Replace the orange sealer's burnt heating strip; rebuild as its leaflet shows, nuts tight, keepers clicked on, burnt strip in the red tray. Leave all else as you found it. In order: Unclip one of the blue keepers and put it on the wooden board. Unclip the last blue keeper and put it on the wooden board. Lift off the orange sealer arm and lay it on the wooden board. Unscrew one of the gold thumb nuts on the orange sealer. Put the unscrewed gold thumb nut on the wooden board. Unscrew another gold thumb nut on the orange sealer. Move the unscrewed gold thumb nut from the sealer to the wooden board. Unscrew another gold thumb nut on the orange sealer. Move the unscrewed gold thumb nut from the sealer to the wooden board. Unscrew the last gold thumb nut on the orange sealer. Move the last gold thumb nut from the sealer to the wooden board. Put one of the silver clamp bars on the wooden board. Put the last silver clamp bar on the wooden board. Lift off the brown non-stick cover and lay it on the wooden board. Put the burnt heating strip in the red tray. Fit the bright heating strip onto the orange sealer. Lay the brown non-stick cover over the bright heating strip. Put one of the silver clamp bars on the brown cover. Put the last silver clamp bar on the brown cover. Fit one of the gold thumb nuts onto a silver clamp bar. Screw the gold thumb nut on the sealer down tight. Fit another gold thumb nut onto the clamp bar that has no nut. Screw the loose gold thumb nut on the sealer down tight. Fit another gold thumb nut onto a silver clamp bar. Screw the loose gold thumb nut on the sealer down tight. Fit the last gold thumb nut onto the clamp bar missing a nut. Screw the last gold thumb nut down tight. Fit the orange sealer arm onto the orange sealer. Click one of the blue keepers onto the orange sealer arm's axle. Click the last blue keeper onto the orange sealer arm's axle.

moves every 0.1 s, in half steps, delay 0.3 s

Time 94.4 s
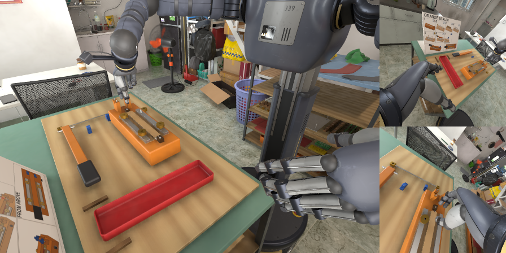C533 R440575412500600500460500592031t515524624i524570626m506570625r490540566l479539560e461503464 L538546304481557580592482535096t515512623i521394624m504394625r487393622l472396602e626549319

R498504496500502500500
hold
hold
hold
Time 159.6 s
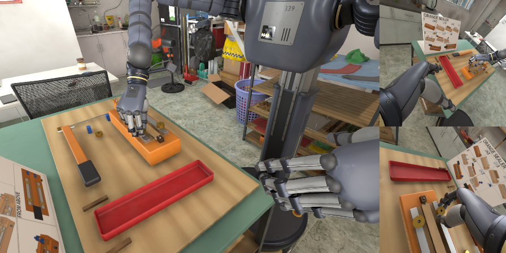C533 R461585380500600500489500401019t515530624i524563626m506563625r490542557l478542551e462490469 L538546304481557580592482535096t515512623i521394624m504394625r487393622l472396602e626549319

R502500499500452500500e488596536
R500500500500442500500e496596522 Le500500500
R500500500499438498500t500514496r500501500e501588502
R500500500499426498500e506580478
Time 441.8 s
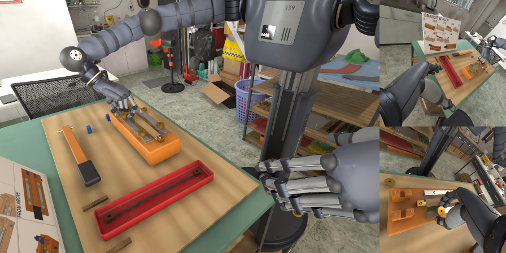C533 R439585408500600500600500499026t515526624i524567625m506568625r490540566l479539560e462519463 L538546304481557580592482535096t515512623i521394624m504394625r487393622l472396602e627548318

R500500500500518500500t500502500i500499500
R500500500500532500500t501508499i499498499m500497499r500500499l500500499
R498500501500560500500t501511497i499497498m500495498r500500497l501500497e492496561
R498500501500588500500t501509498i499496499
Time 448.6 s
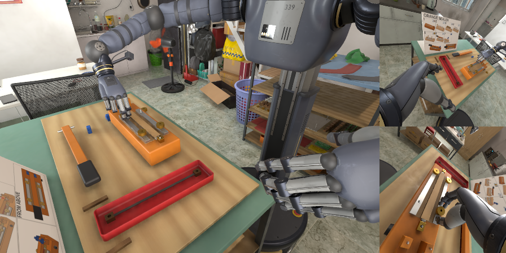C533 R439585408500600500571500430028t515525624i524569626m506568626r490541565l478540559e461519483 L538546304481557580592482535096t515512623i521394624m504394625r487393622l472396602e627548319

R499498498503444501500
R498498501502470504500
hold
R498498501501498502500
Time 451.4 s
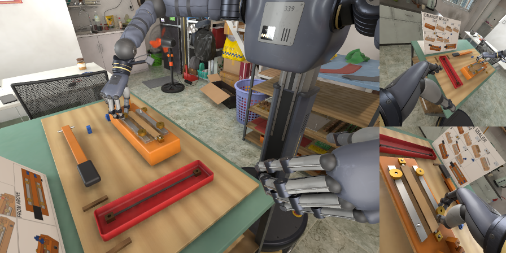C533 R439585408500600501460501409018t514529624i524563625m506562625r490542556l478542551e464508503 L538546304481557580592482535096t515512623i521394624m504394625r487393622l472396602e627549318

R502500499501586502500
R501500497501596502500e484516433
R499500498500602500500
R499498498500604500500e488516411
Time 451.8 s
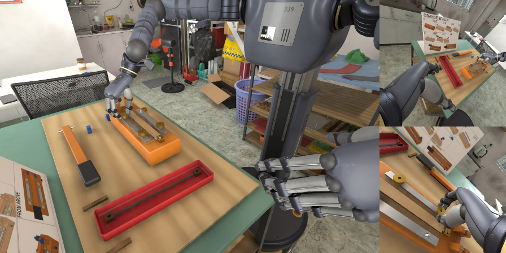C533 R439585408500600500419500441018t514530624i524564625m506562625r490542556l478542551e463511498 L538546304481557580592482535096t515512623i521394624m504394625r487393622l472396602e627549318

R501498497503606501500
R499500498503606501500e499518405
R499498498502606499500
R499498498502606499500
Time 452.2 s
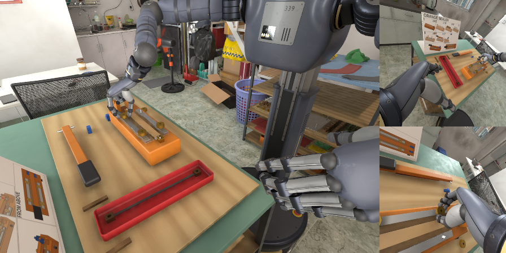C533 R439585408500600499401500515018t514529624i524563625m506562625r490542556l478542551e460515480 L538546304481557580592482535096t515512623i521394624m504394625r487393622l472396602e627549318

R502500499502604499500e510500422
R502500499502604499500e510468422
R499498498502582499500t505513496r500501500e510470442
R499498498501540497500
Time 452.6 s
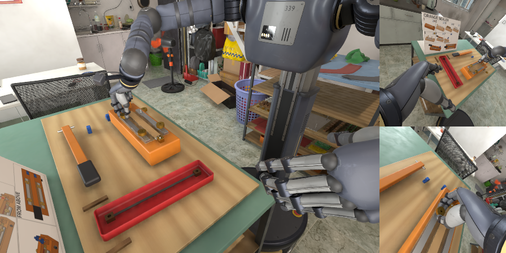C533 R439585408499600499442500581018t513529624i523563625m506562625r490542556l478542551e461518463 L538546304481557580592482535096t515512623i521394624m504394625r487393622l472396602e627549318

R500498500
hold
hold
R499498498502496499500t502507499i499496499m500497499
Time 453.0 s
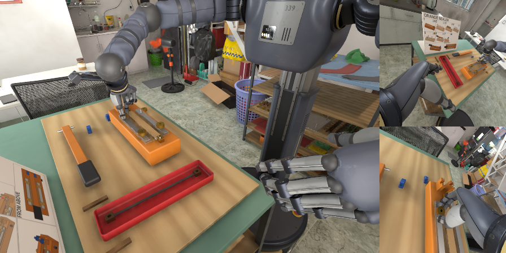C533 R439585408499600500485500599018t514530624i524563625m506562625r490543556l478542551e463515455 L538546304481557580592482535096t515512623i521394624m504394625r487393622l472396602e627548318

R500498500500486500500t499500500i500499500m500501500
R500498500499452498500t500499500i500501500m500502500
R497498499501416497500t500497500i500503500m500503500e490472540
R500498500502400499500t500497500i500503500m500503500
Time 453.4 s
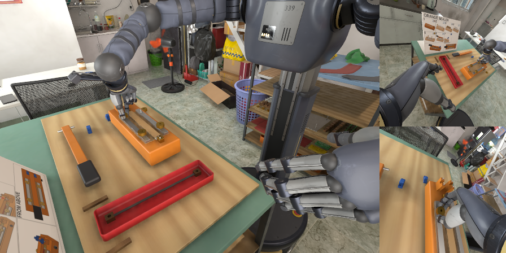C533 R439585408499600500482499598019t514529624i523564625m505562625r490543556l478542551e462514456 L538546304481557580592482535096t515512623i521394624m504394625r487393622l472396602e627548318

R503500501500398500500i500503500e489470560
R503500501500400500500
R501500502500400500500t501500500m500502500r500499504l500500502
R501500502500398500500m501502500l500499503e500480584
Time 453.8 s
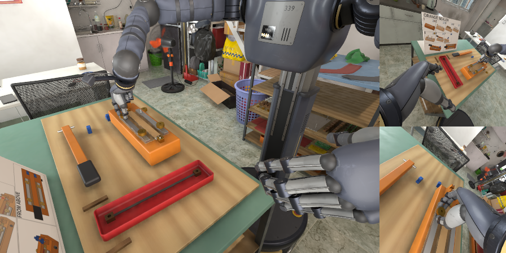C533 R439585407500600500427500569025t514526624i524567626m505566625r490543556l478542551e460508467 L538546304481557580592482535096t515512623i521394624m504394625r487393622l472396602e627548318

R501500502500398500500r500497504l501497504
R500500500499400498500r500499505l501498505
R498500501499400498500r500499505l500500503e513488575
R499500503500408500500r500501503l500500503
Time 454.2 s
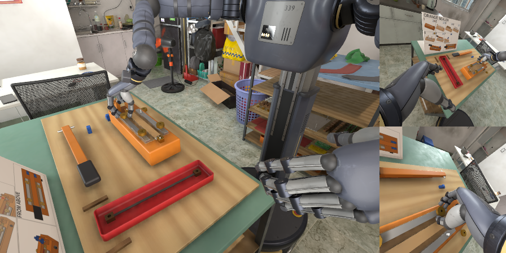C533 R439585407499600500400499497027t514525624i523568626m506568625r490542560l478541553e460504485 L538546304481557580592482535096t515512623i521394624m504394625r487393622l472396602e627548318

R498500501499416498500r500500502e510478535
R498500501499428498500
R496498500497446499500l501500501e504472503
R496500500499458498500r500500501
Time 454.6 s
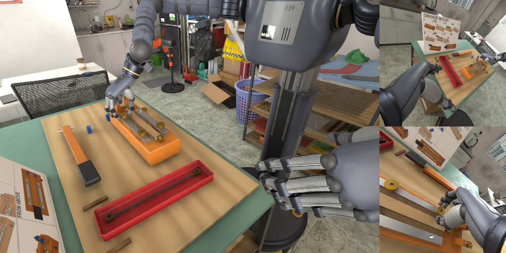C533 R440585408499600501428500431028t514525624i523568626m506568625r490541565l478539558e463501497 L538546304481557580592482535096t515512623i521394624m504394625r487393622l472396602e627548319

R497498499500462500500
R497498499500462500500e499506498
R497500499500458500500e500540516
R499502503500452500500e501558522
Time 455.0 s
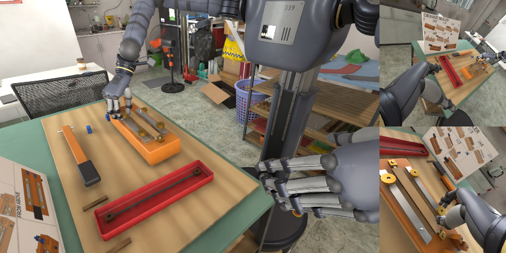C533 R440585408500600500462500408028t514525624i523568626m506568625r490540566l479539559e463495496 L538546304481557580592482535096t515512623i521394624m504394625r487393622l472396602e627548319

R499500503500450500500e500560513 Le500500500
R500498500500448500500e498556501 Le500500500
R502500499500438500500e498554488
R502500499500420500500 Le500500500
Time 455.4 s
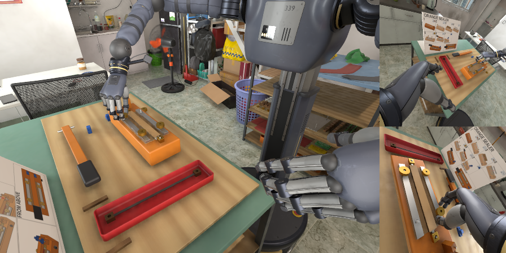C533 R439585408500600501494501400028t515525624i523568626m506568625r490540566l479539559e463506499 L538546304481557580592482535096t515512623i521394624m504394625r487393622l472396602e627549318

R500500500500406500500
R499500498500400500500
R500504500502398499500
R499500498500398500500
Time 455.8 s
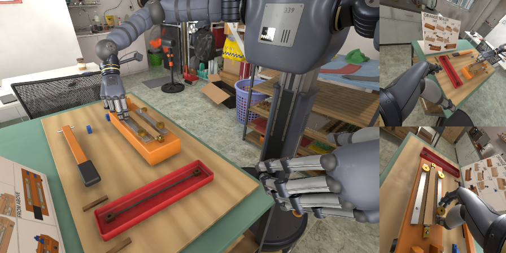C533 R439585408499600500546501411028t515525624i523568626m506568625r490540566l479539559e461514491 L538545304481557580592482535096t515512623i521394624m504394625r487393622l472396602e627548318

R502500499501408502500
R500500500503434501500
R498500501503460501500e506494451
hold
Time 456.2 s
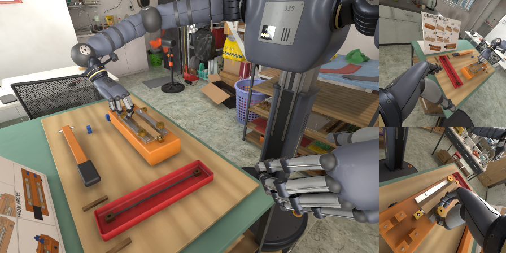C533 R439585407500600499595499468028t515525624i523568626m506568625r490540566l479539559e461519470 L538546304481557580592482535096t515512623i521394624m504394625r487393622l472396602e627549318

R498500501501496502500
hold
R500498500
hold
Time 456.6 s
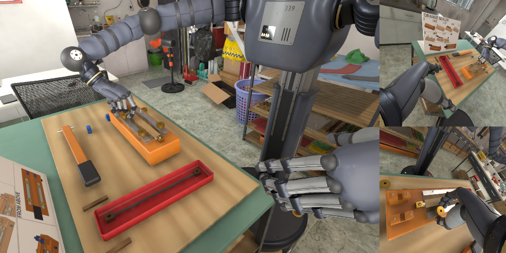C533 R439585407500600500600500493028t515525624i523568626m506568625r490540566l479539559e461518464 L538546304481557580592482535096t515512623i521394624m504394625r487393622l472396602e627549318

Rt500504500i500494500m500495500
R501500502
Rt500504500i500494500m500495500
R500500500500502500500t501499500i500499500m500494500
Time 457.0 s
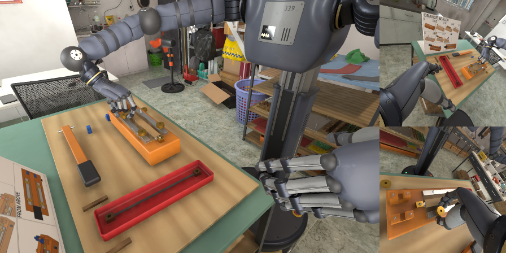C533 R439585407500600500600500493027t515525624i524568626m506568625r490540566l479539559e461518464 L538546304481557580592482535096t515512623i521394624m504394625r487393622l472396602e627548318

R500500500500510500500t501503499i500498499m500498499
R500500500500524500500t501508498i499495498m500497498r500500498l500500499
R498502501500546500500t501513497i499494498m500496497r500500497l500500497
R498500501500574500500r500500497e494496578
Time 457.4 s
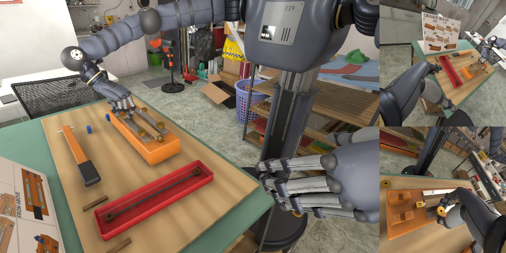C533 R440585407500600500600500491022t515526624i524563626m507563626r490540566l479539559e461518465 L538546304481557580592482535096t515512623i521394624m504394625r487393622l472396602e627549318

R499500503500594500500m499494498r500500497l501500497
R501500502498600501500t502512497i499493498r500500497e504488605
R500500500498600501500r500500497l501501498
R498500501498600501500r500500497l500500498
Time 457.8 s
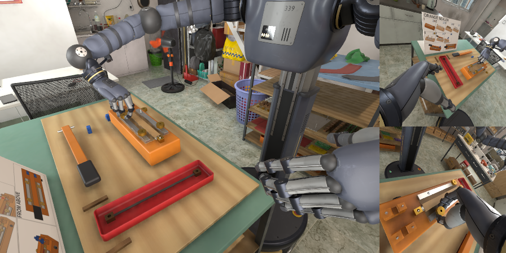C533 R439585408500600501586501450019t514529624i524563625m507564625r490540563l479539557e460518480 L538546304481557580592482535096t515512623i521394624m504394625r487393622l472396602e627549318

R498500501498592501500l500500498e511466562
R500500500498576501500r500501497l500500498
R500500500500562500500
R501500502500556500500e502466512 Le502500499
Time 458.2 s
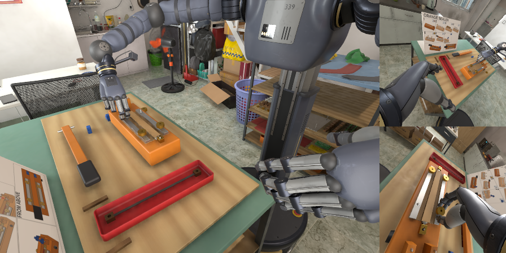C533 R439585408500600501528501404019t514529624i524562625m506563625r490540560l479540554e463512498 L538546304481557580592482535096t515512623i521394624m504394625r487393622l472396602e627548319

R501500502500554500500r500501499l500501499
R501500502500552500500e501504511
R503500501500552500500e505528513 Le499504498
R501500502500554500500r499501499l500501499e505534509
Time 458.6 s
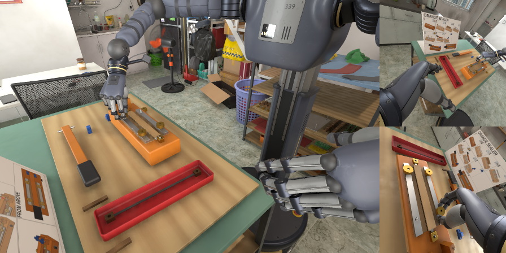C533 R439585408500600501481501402019t514529624i524562625m506563625r490541557l479540552e464505501 L538546304481557580592482535096t515512623i521394624m504394625r487393622l472396602e627548319

R500500500500568500500e503548501
R500500500500586500500
R500500500500598500500
R500500500501600502500
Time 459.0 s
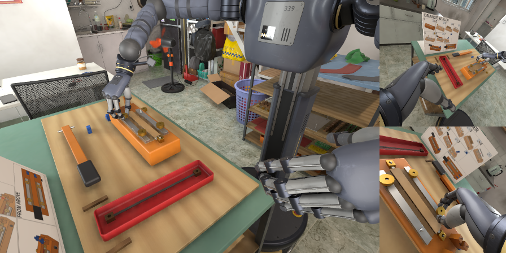C533 R439585408500600501444500417019t514529624i524562625m506563625r490542556l478541551e464513503 L538546304481557580592482535096t515512623i521394624m504394625r487393622l472396602e627548318

R500500500501576502500
R500498500501534502500
R501500502502508499500
R501500502502502499500t505512497m500493497r500501500
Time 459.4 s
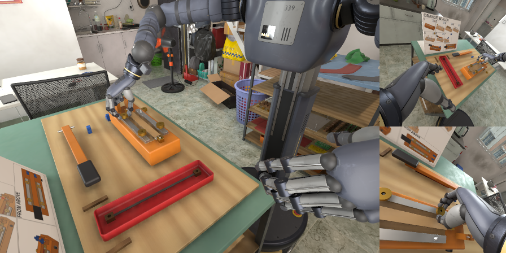C533 R439585407500600500404499473019t513529624i524562625m506563625r490542556l478542551e462519493 L538546304481557580592482535096t515512623i521394624m504394625r487393622l472396602e627548318

hold
hold
hold
hold
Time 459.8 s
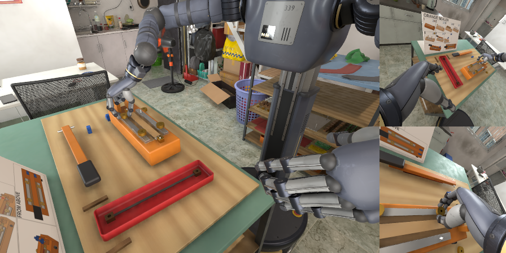C533 R439585408499600500402499482018t513529624i524562625m506563625r490543556l478542551e462519492 L538546304481557580592482535096t515512623i521394624m504394625r487393622l472396602e627548318

R501500502
hold
hold
R503500501500512500500t504515496i498493498m500492497
R503500501500526500500t505522492i498489496m500489495l500500501
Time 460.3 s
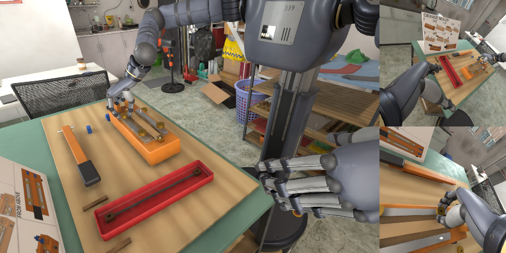C533 R439585408499600500402500482019t514529624i524562625m506563625r490543556l478542551e462519492 L538546304481557580592482535096t515512623i521394624m504394625r487393622l472396602e627548318

R500500500500542500500t505523492i498488496
R500500500500556500500m499488495
R500500500500562500500i497488496l501500500
R500500500500560500500e498510446
